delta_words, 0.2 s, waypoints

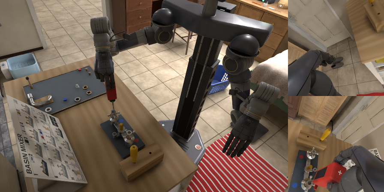R -125 546 638, 0 100 0, 18 0 -98, 36, tips 14 20 124, 24 70 125, 7 72 125, -10 43 56, -22 42 51. L 392 676 442, 0 100 0, 62 0 78, 96, tips 15 12 123, 21 -106 124, 4 -106 125, -13 -107 122, -28 -104 102. Base. Camera 1693, 3 70 72, 100 -4 0

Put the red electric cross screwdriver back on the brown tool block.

R up 4 ccw 1 close 15t513544482i497480493m499478491r500499500l500500500 L right 1 B500500500
